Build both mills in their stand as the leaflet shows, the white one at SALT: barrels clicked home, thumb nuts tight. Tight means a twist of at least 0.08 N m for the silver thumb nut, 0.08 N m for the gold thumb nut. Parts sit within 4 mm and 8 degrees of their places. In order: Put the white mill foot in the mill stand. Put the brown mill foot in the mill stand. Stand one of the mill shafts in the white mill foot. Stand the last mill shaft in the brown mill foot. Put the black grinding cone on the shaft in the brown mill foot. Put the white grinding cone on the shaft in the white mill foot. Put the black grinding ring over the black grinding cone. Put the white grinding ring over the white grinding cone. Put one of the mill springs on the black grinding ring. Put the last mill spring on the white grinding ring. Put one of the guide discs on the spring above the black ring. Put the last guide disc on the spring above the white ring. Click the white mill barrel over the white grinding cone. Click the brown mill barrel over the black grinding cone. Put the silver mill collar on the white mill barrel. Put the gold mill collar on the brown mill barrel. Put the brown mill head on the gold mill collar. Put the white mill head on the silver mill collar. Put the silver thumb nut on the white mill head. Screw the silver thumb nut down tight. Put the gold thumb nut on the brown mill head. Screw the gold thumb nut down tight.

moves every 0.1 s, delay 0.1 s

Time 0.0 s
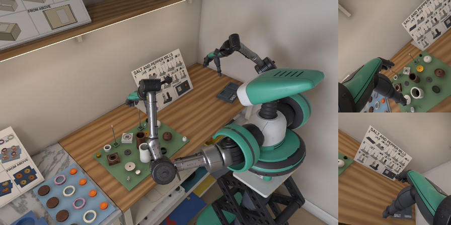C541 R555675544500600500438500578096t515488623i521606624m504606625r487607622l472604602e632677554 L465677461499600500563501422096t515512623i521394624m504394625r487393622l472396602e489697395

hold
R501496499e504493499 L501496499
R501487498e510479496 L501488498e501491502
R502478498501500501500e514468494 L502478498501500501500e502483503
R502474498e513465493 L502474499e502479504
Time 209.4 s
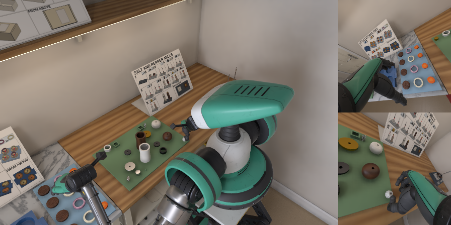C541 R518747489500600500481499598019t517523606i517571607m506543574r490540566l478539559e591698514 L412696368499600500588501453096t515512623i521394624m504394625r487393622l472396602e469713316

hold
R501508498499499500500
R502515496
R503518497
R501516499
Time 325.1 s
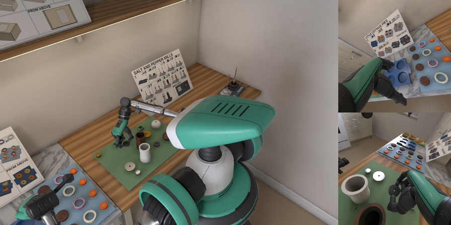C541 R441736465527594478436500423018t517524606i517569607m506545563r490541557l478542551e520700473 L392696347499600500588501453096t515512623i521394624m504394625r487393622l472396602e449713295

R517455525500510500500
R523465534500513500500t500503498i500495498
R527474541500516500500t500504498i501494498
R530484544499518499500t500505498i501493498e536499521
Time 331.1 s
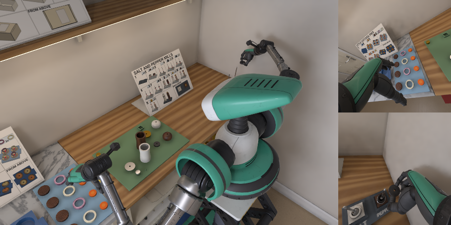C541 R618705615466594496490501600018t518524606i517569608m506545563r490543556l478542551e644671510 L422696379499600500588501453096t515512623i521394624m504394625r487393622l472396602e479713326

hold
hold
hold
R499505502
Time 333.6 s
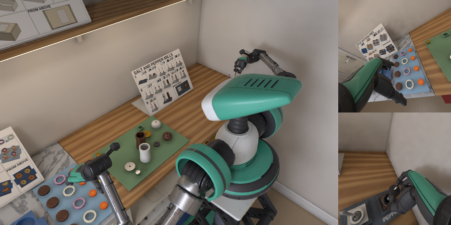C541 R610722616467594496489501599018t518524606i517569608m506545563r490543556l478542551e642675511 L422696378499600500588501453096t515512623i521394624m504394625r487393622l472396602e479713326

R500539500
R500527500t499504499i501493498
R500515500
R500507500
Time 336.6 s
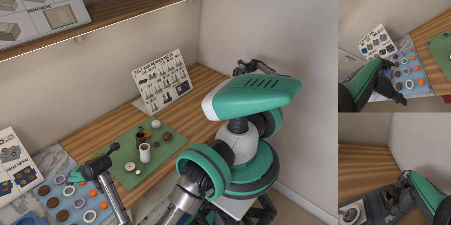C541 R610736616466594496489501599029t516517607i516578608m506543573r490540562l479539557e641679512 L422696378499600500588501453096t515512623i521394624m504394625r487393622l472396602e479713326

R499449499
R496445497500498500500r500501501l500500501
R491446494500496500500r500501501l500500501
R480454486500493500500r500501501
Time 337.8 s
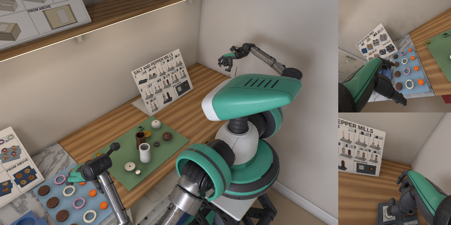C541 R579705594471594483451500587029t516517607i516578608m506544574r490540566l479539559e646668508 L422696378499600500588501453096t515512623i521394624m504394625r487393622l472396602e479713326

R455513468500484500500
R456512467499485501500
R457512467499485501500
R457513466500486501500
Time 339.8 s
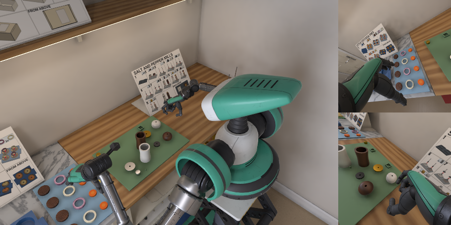C541 R498734513491594467404500527029t516517607i516578608m506544574r490540566l479539559e609707519 L422696378499600500588501453096t515512623i521394624m504394625r487393622l472396602e479713326

R468514457500495500500
R468514456500496501500
R470514458500496501500
R476511467501496501500e473507492
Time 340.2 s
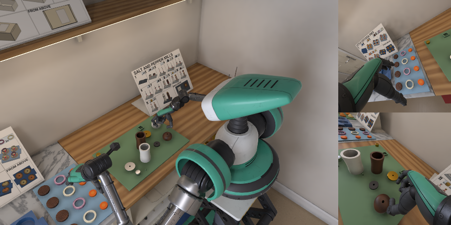C541 R486740497494594466402501520029t516517607i516578608m506544574r490540566l479539559e594714516 L422696378499600500588501453096t515512623i521394624m504394625r487393622l472396602e479713326

R484507477
R492503489500499500500
R498501496
R500500500
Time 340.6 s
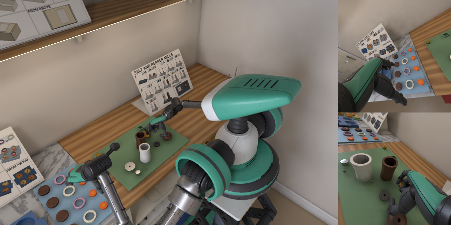C541 R477744484495594466401500516029t516517607i516578608m506544574r490540566l479539559e585717513 L422696378499600500588501453096t515512623i521394624m504394625r487393622l472396602e479713326

hold
hold
hold
R502508494
R503517489500499501500
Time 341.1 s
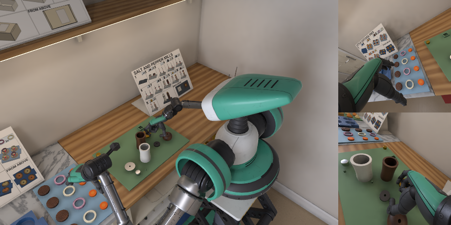C541 R477744484495594466401500516029t516517607i516578608m506544574r490540566l479539559e585717513 L422696378499600500588501453096t515512623i521394624m504394625r487393622l472396602e479713326

R504522486
R504520488
R503517492
R501513497
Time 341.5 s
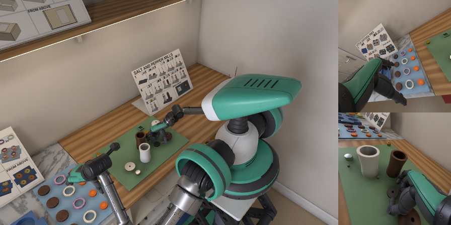C541 R478753479494594466401499515029t516517607i516578608m506544574r490540566l479539559e587720511 L422696378499600500588501453096t515512623i521394624m504394625r487393622l472396602e479713326

R500508500
hold
Rt499499500
hold
hold
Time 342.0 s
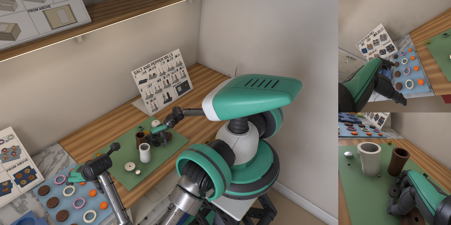C541 R478755478494594466401499515028t517517606i516577608m506544574r490540566l479539559e587721510 L422696378499600500588501453096t515512623i521394624m504394625r487393622l472396602e479713326

Rt500505500i500495500
hold
Ri500495500
R500504500i501495500
Rt499503500i500495500
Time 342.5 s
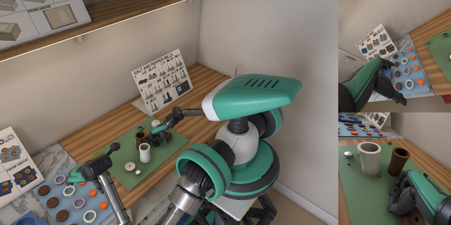C541 R478755478494594466401499515023t517520606i517573607m506544574r490540566l479539559e587721510 L422696378499600500588501453096t515512623i521394624m504394625r487393622l472396602e479713326

Ri500495500
R500502500t499503500i500496500
R500499500t499500500i500499500
R500494501t500504499i501496498m500500498r500500498l500501498
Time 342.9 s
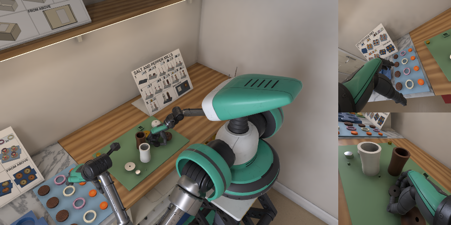C541 R478755478494594466401500515019t517521606i517568607m506544574r490540566l479539559e587721510 L422696378499600500588501453096t515512623i521394624m504394625r487393622l472396602e479713326

R500488501t500508498i502492496m500500497r500500497l501500497
R500481501t500506499i501494498m500500497l501501497
R500478500t499502499i500496499m500500497r500500497l501501497
R500482500m500500497r500500497
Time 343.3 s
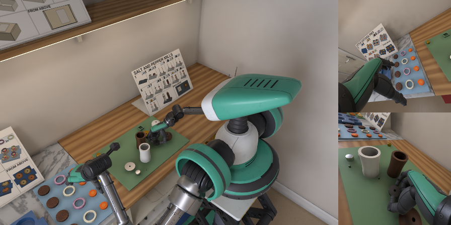C541 R478751478494594466401499515018t517523606i518568607m506544571r490540563l479539557e587720511 L422696378499600500588501453096t515512623i521394624m504394625r487393622l472396602e479713326

R500490500t500501499m500500497r500500497l500500498
Rm500500497r500500497l500500498
R500500500
Rm500500497r500501497l500501498
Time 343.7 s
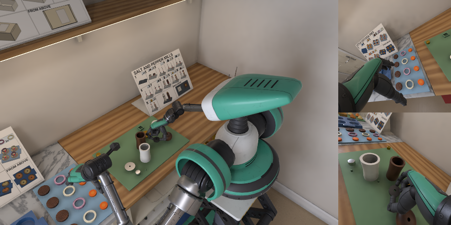C541 R478746478494594466401499515018t517523606i517568608m506544567r490540560l479540554e586719512 L422696378499600500588501453096t515512623i521394624m504394625r487393622l472396602e479713326

R501494502
R504484506500499500500
R512479518m500501498r499501499l500501499
R522481532500498500500
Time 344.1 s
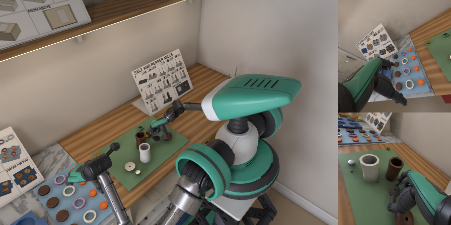C541 R479743479494594466401499515018t517523606i517568608m506544565r491541557l479541552e586718513 L422696378499600500588501453096t515512623i521394624m504394625r487393622l472396602e479713326

R530484542500498500500t500502499r499501499
R532486545499497500500t500503499i501494498r500501499
R532486546499497500500t500504498i501493497r500502499
R532486546500497499500t500505498i501492497
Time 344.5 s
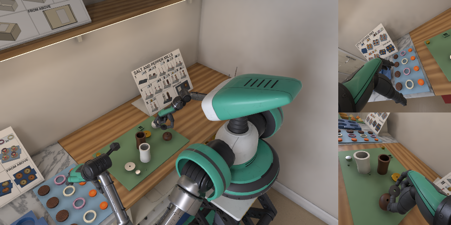C541 R490736495495594466401499512018t517523606i517568608m506545563r490542556l478542551e598712518 L422696378499600500588501453096t515512623i521394624m504394625r487393622l472396602e479713326

R532486546500498499500t500506497i502491496e528480506
R532487546500498499500t500507497i502490496
R533486545500498500500t500506498i502491497
R534487544t500504498i501492497
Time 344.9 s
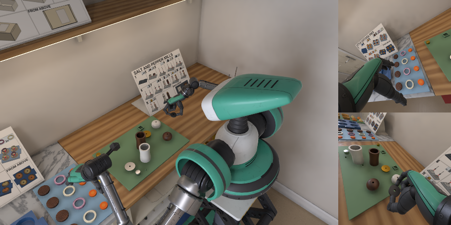C541 R503730515497594466400499509018t518523606i518568608m506545563r490543556l478542551e611704520 L422696378499600500588501453096t515512623i521394624m504394625r487393622l472396602e479713326

R534487544t499501499i500496498
R535487543t499502499i500495498
R537487542499501499500t499501498i500496498
R538487541499502499500t500501499
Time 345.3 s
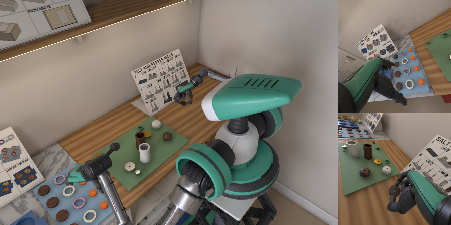C541 R518725533496594466400499508018t517523607i517568608m506545563r490543556l478542551e620699520 L422696378499600500588501453096t515512623i521394624m504394625r487393622l472396602e479713326

R539488540500504500500
R540488539500505500500
R541488538500505499500
R542488537500506499500e514483497
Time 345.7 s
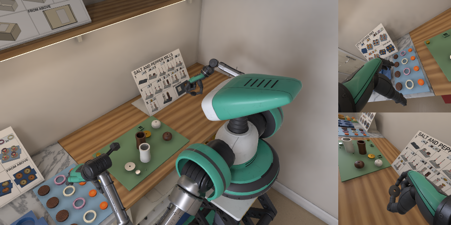C541 R534719550495594466401499513018t518523606i517568607m506545563r490543556l478542551e627693518 L422696378499600500588501453096t515512623i521394624m504394625r487393622l472396602e479713326

R543489536500507500500
R544488535500508500500
R545489533500509500500
R546489532500510499500
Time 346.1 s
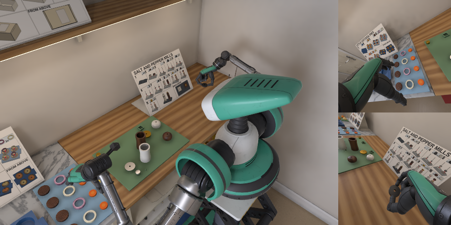C541 R552714566491594466403499523018t518523606i517568607m506545563r490543556l478542551e633686517 L422696378499600500588501453096t515512623i521394624m504394625r487393622l472396602e479713326

R547490532500510499500
R547490532500510499500
R546489532500511500500t500503498i501494498
R546489532500511500500t500504498i501493498
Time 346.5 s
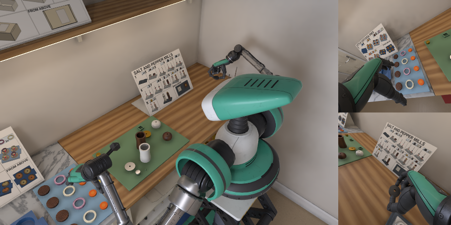C541 R571710580487594468407499537018t518523606i517568607m506545563r490543556l478542551e636682515 L422696378499600500588501453096t515512623i521394624m504394625r487393622l472396602e479713326

R546490531500511499500t499505498i501492497
R545491531500510499500t499506498i501491497
R537498525500508499500t500507497i502490496
R522510515500505499500
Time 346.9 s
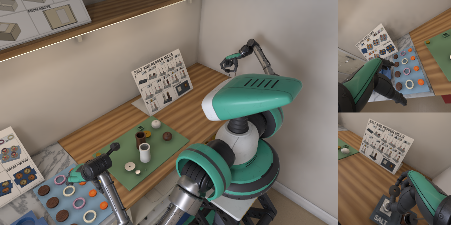C541 R591706593481594470414499551018t518523607i517568607m506545563r490543556l478542551e631682518 L422696378499600500588501453096t515512623i521394624m504394625r487393622l472396602e479713326

R510514507t500510496i502487495
Rt500509497i502488496
Rt500505498i501492498
Rt500504498i501493498
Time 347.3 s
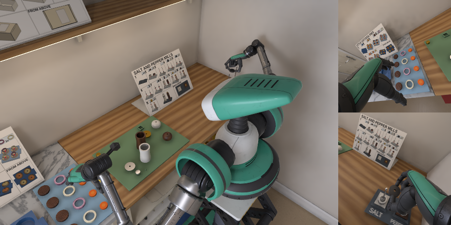C541 R597709598480594471417499555018t518524607i517568608m506545563r490543556l478542551e628682520 L422696378499600500588501453096t515512623i521394624m504394625r487393622l472396602e479713326

hold
hold
R497501498500501500500t499504498
R494502494
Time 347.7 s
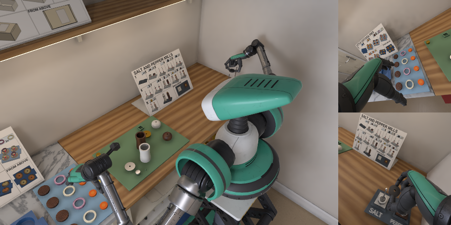C541 R597709598481594471417500555018t518523607i517568608m506545563r490543556l478542551e628682520 L422696378499600500588501453096t515512623i521394624m504394625r487393622l472396602e479713326

R494502492
R494501492501500500500
R493501493
R493502493
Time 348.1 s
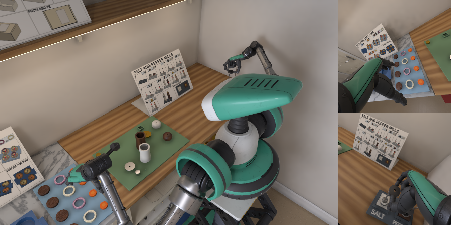C541 R594710595481594472417500556018t518524607i517568608m506545563r490543556l478542551e634683517 L422696378499600500588501453096t515512623i521394624m504394625r487393622l472396602e479713326

R495503495
R498504498
R500505500
R501508500
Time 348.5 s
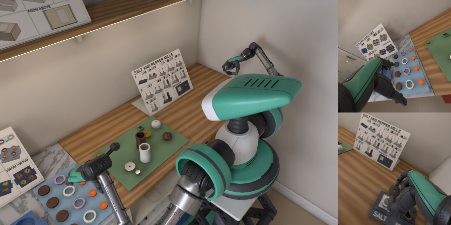C541 R592711593481594472417499556018t518524607i517568608m506545563r490543556l478542551e637681515 L422696378499600500588501453096t515512623i521394624m504394625r487393622l472396602e479713326

R501512500
R500517500
R500527500
R500536500
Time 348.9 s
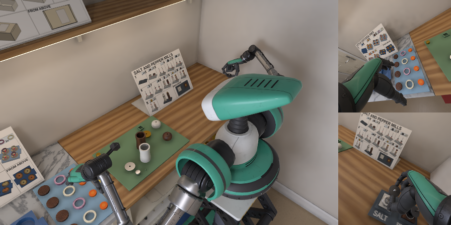C541 R592717593480594472417499556018t518524607i517568608m506545563r490543556l478542551e638681514 L422696378499600500588501453096t515512623i521394624m504394625r487393622l472396602e479713326

R501541500e501504499
R501539500
R501526500
R500514499
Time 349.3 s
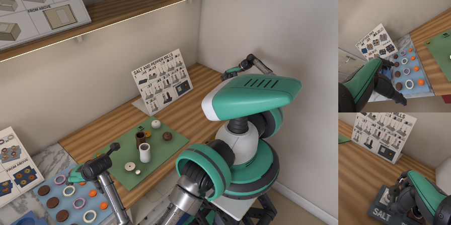C541 R593732593480594472417500556018t518524607i517568608m506545563r490543556l478542551e638684514 L422696378499600500588501453096t515512623i521394624m504394625r487393622l472396602e479713326

R500507500
R500506500
R500504500
R500502500
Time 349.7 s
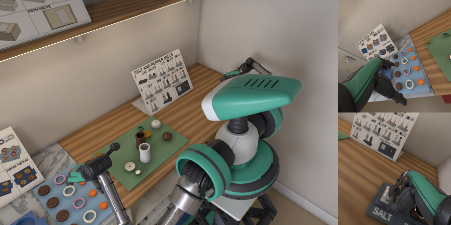C541 R593737593480594472417499556018t518524607i517568608m506545563r490543556l478542551e638685514 L422696378499600500588501453096t515512623i521394624m504394625r487393622l472396602e479713326

Rt500505498i502492497
Rt500506498i502490497
Rt500507497i502489496
Rt499508497i501488495
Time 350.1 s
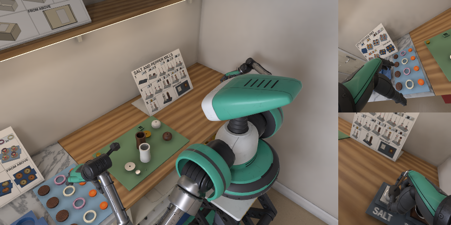C541 R593737593480594472417499556018t518524607i518568608m506545563r490543556l478542551e638686514 L422696378499600500588501453096t515512623i521394624m504394625r487393622l472396602e479713326

Rt500510497
Rt500510496i502487494
Rt500508497i502490496
Rt500503499i501496499
